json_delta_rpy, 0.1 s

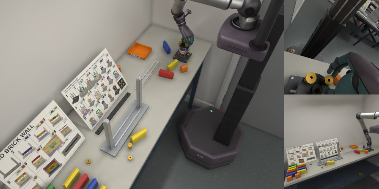R 385 -79 158, 0 0 -100, -95 33 0, 29, tips 15 25 124, 23 69 125, 6 69 125, -10 40 66, -22 39 59. Base. Camera -59 1315 1258, 33 -56 -76, -86 -51 0

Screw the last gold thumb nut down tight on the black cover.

{"arm": {"position": {"x": 0.3, "y": -0.7, "z": -3.1}, "grip": 0.23, "thumb": {"thumb_x": 1.0, "thumb_y": 6.0, "thumb_z": -1.0}, "index": {"index_x": -0.1, "index_y": -2.3, "index_z": -0.9}, "middle": {"middle_x": 0.0, "middle_y": -3.1, "middle_z": -1.0}, "little": {"little_x": 0.8, "little_y": 0.0, "little_z": -1.0}}}
